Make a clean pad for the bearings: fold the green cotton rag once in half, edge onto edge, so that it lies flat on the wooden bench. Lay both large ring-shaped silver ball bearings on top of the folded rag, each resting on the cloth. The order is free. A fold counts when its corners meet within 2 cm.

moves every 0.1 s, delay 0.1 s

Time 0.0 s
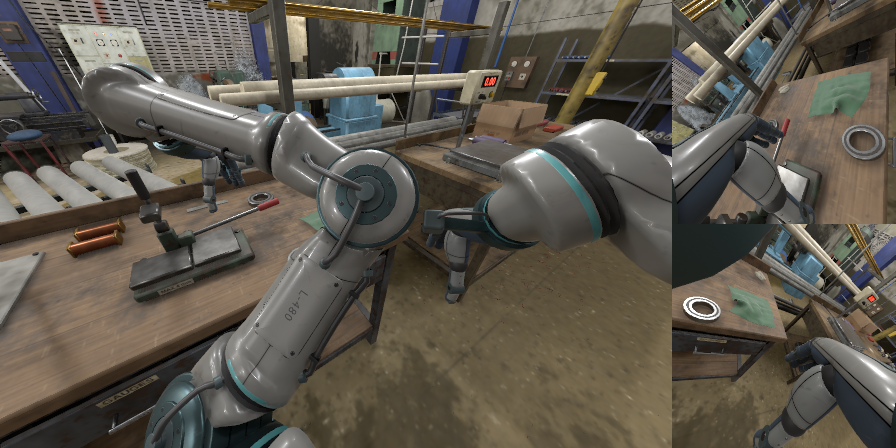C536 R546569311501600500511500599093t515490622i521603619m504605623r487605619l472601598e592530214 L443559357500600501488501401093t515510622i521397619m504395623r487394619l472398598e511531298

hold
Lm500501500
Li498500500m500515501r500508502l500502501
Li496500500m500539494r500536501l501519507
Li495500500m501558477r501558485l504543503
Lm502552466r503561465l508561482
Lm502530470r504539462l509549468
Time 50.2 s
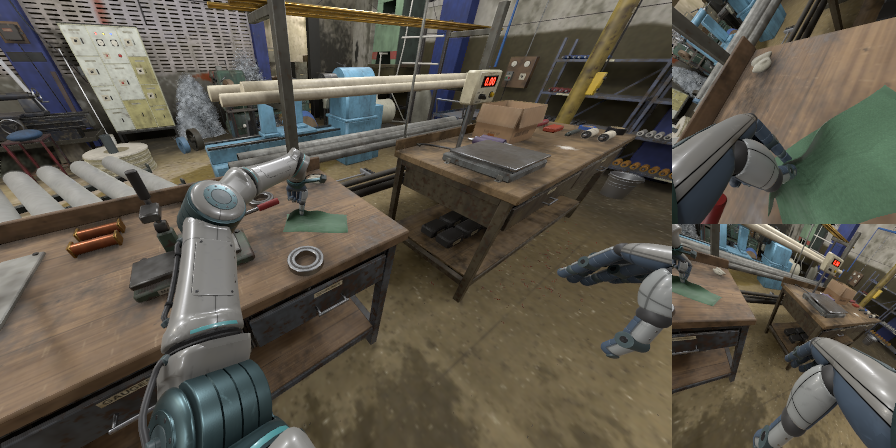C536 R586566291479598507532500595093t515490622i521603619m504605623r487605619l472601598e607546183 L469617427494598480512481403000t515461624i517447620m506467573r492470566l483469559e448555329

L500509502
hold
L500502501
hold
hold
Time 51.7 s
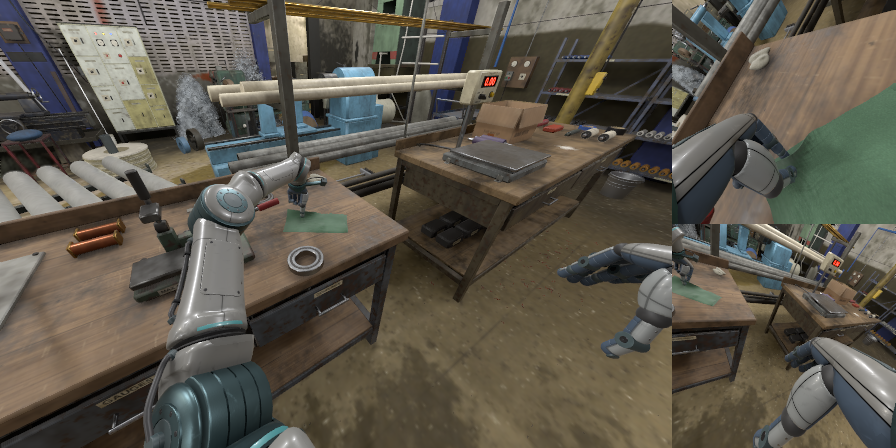C536 R586566291479598507532500595093t515490622i521603619m504605623r487605619l472601598e607546183 L469620429495598480513481403000t515466622i516438622m506466578r492470572l483469564e451558331

Lm500498507r499499503
Lt500501500r499499503l500499502
Lr500500502l500499502
Lr500500502l500499502
L500499500l500499502
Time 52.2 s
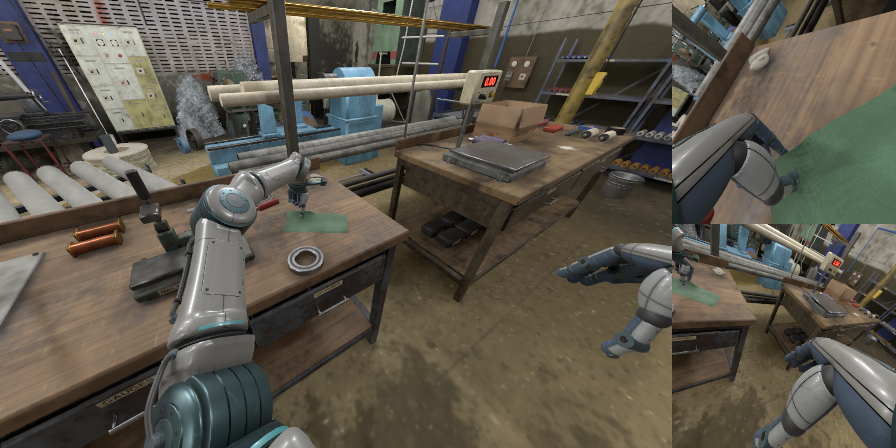C536 R586566291479598507532500595093t515490622i521603619m504605623r487605619l472601598e607546183 L469620429495598480513481403009t515472622i515433623m506464587r491469577l482468568e452558331

L500497503503500498500r500500501l500499502
L499495507506500497500
L499491510509501496500
L500486510511501496500l500500501
L501479501510501497500
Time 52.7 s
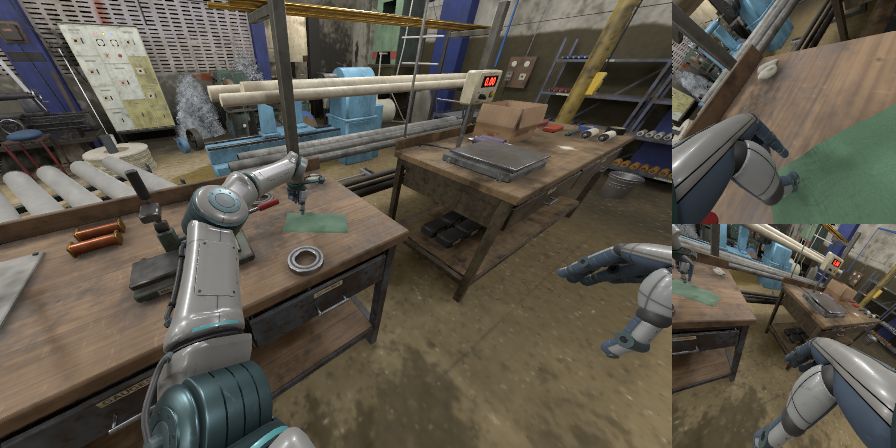C536 R586566291479598507532500595093t515490622i521603619m504605623r487605619l472601598e607546183 L469617433499600490512491401009t515472622i515433623m506464587r491469578l482467569e449558330

L502474493507502499500
L502481493e486497493
Le491509499
L500501501500500500500e492515502
Le493516502
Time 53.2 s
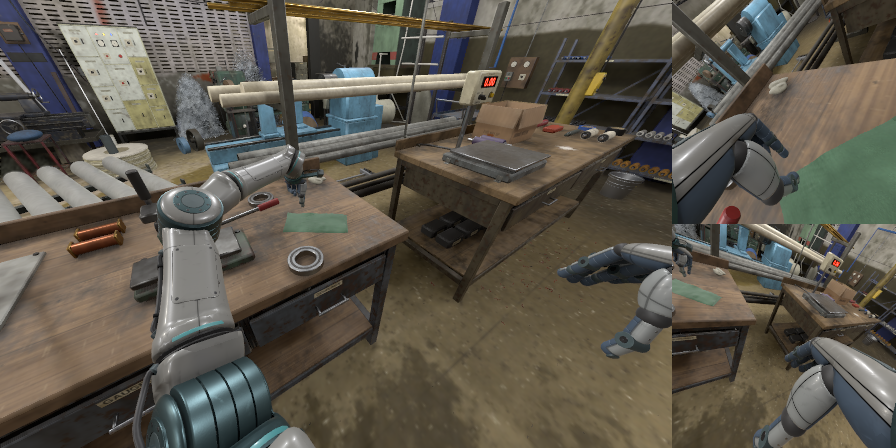C536 R586566291479598507532500595093t515490622i521603619m504605623r487605619l472601598e607546183 L470608432500600499510499400009t515472622i515433623m506464587r491469578l482467570e440557327

Le495515502
L500499499e495515501
Le496514502
Le498512502
Le498512501
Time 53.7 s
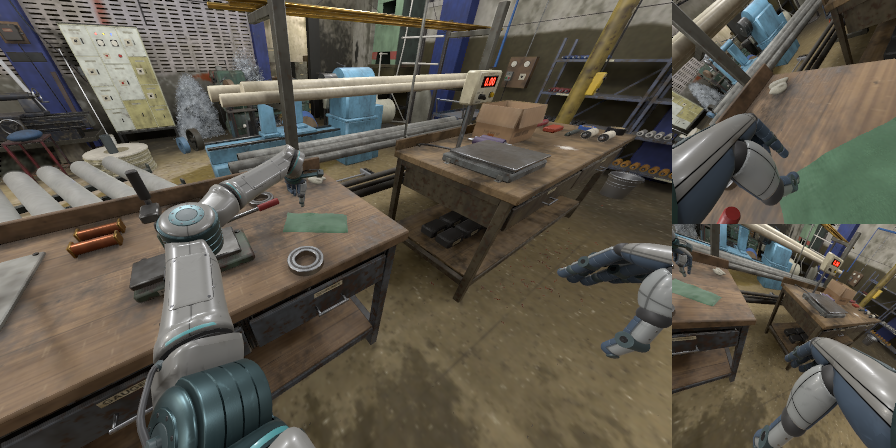C536 R586566291479598507532500595093t515490622i521603619m504605623r487605619l472601598e607546183 L470608432500600499510499400009t515472622i515433623m506464587r491469578l482467570e437565328

Le499512502
Le499510501
Le500509502
L500500500e499509500
Le500508501
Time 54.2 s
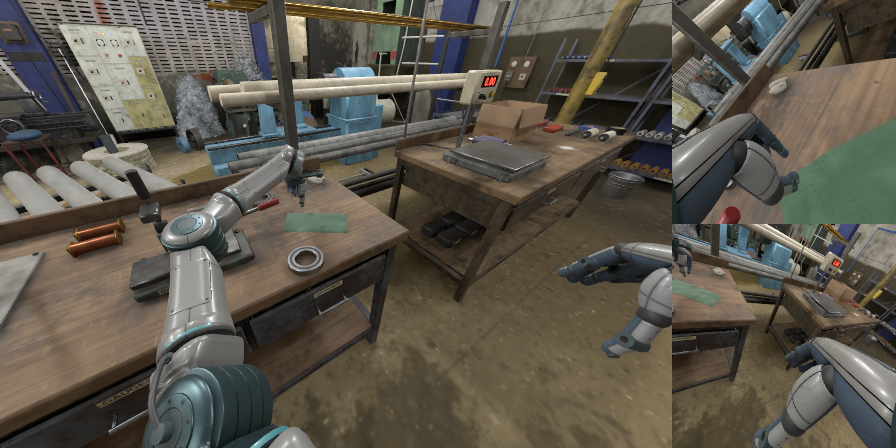C536 R586566291479598507532500595093t515490622i521603619m504605623r487605619l472601598e607546183 L470608432500600499510499400009t515472622i515433623m506464587r491469578l482467570e436571328

Le500510501
hold
Le501506502
Le502508503
L500500500e501509502
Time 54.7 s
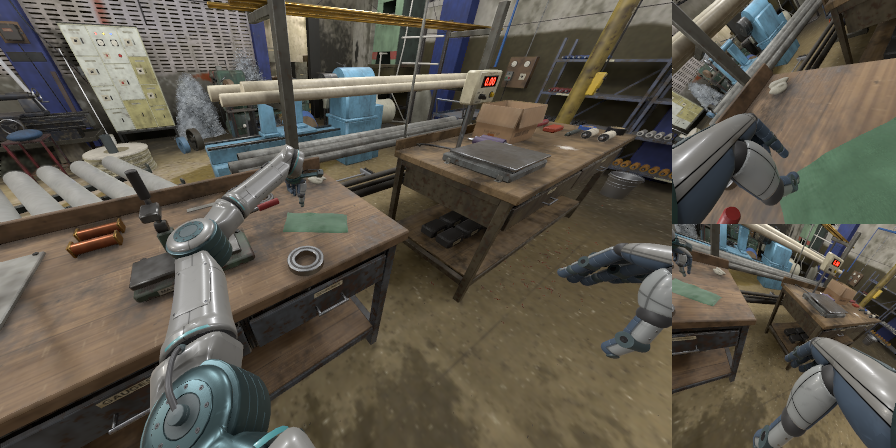C536 R586566291479598507532500595093t515490622i521603619m504605623r487605619l472601598e607546183 L470608432500600499510499400009t515472622i515433623m506464587r491469578l482467570e437575329

L500499501e501509501
L501498495t500511500i500489500e496507498
L503494481501501500500t500523500i500477499e481504490
L505492466502503500500t500533500i500468497
L506496456501504500500t500527500i500474496
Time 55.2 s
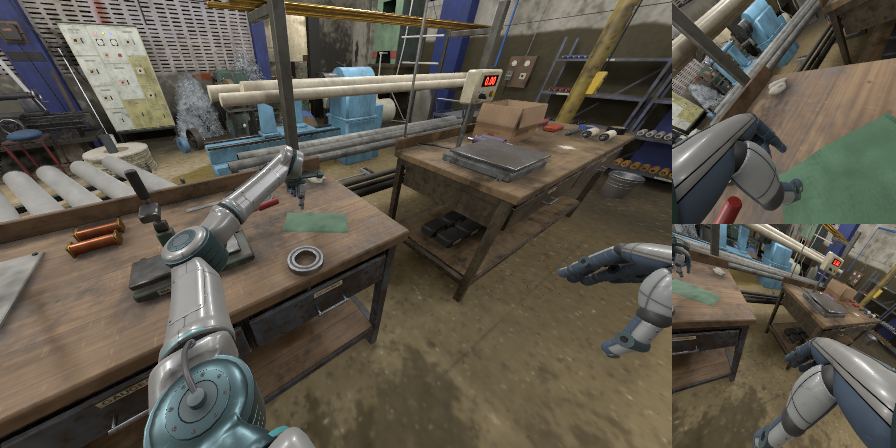C536 R586566291479598507532500595093t515490622i521603619m504605623r487605619l472601598e607546183 L470607426500600500508500400031t515487623i515417623m506463587r491469578l482467570e433579327

L507501451499504500500t500518499
L508504450499504500500
L509504449499504500500
L509503449499505500500t500501500
L508503449499505499500
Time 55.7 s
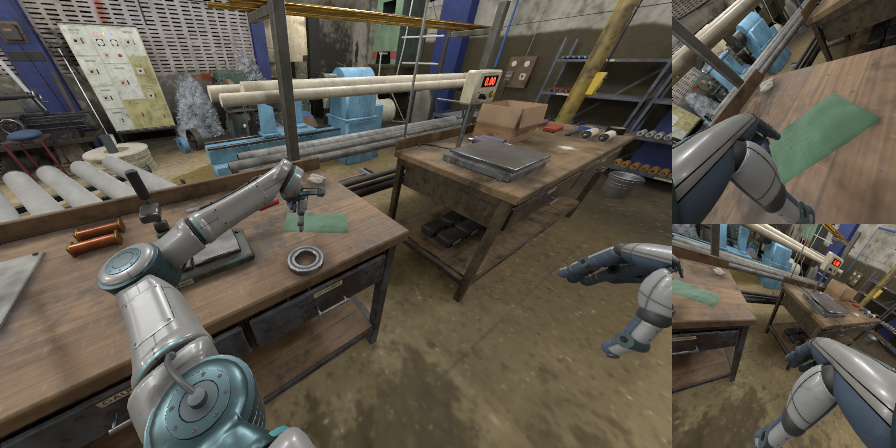C536 R586566291479598507532500595093t515490622i521603619m504605623r487605619l472601598e607546183 L475607400499600501501501400065t515510622i515397619m506463587r491469578l482467570e417578314

L508503449499504499500
L508504450498504500500
L507504454498504500500e487497478
L506503462499503500500
L505502474499502500500
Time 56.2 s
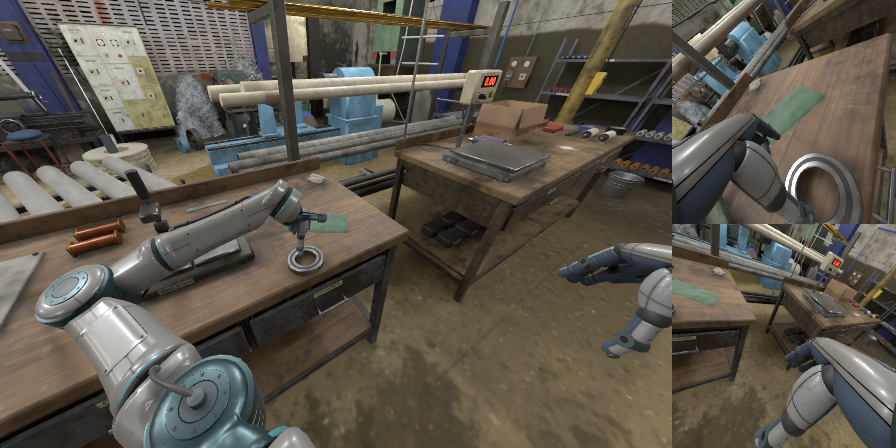C536 R586566291479598507532500595093t515490622i521603619m504605623r487605619l472601598e607546183 L479609374500600501494501400065t515510622i515397619m506463587r491469578l482467570e407578300

L503501485
L501501494499501499500
hold
hold
Li501499500
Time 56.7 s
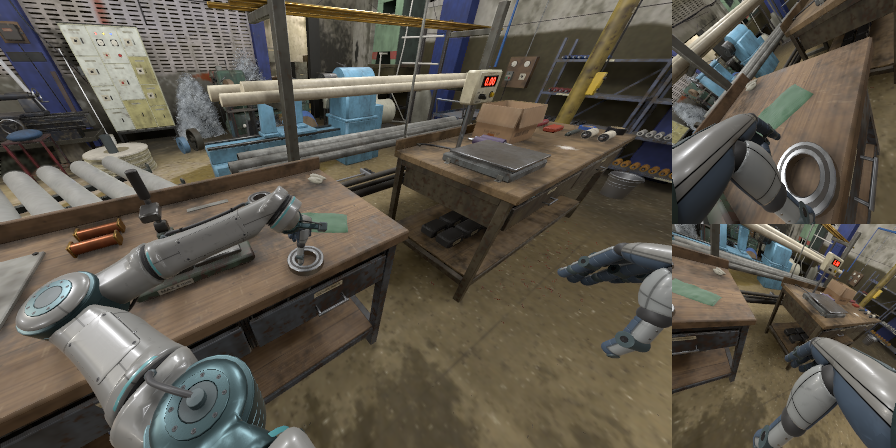C536 R586566291479598507532500595093t515490622i521603619m504605623r487605619l472601598e607546183 L480609368500600501492501400065t515510622i515397619m506463587r491469578l482467570e405578296

Lt500506499i501492497m499493509r500499503l500500501
Lt497516495i503485492m498469525r498486521l499497511
Lt500522488i504477484m497435525r495448537l493470531
Lt502521484i505480483m499422510r498414523l487432525
Lt501515486m500439495r500419503l488417498
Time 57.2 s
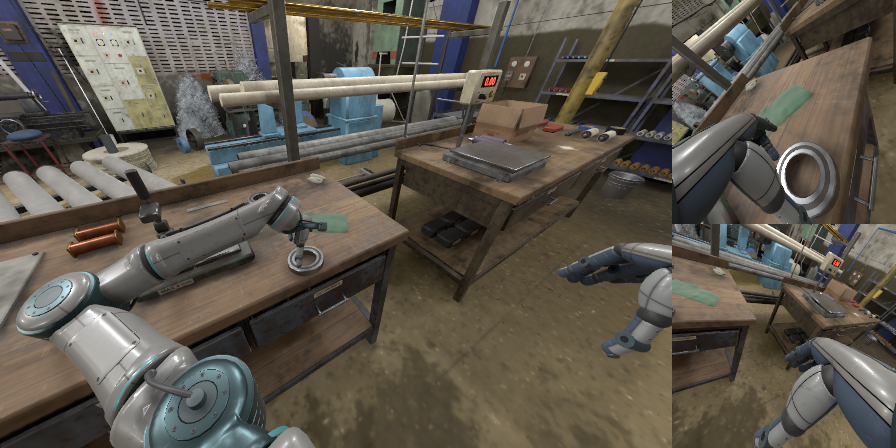C536 R586566291479598507532500595093t515490622i521603619m504605623r487605619l472601598e607546183 L480609368500600500492500400093t514526617i519378608m504419615r491440610l478454593e405578297

Lr498450488l492437478
Lm500484492r499482491l498471478
Lr499490493l500491489
L501502499t500492506i500509509m500507508r499507507l504507508
L502506498t500490510i500512511m500511510r500509509l504508509
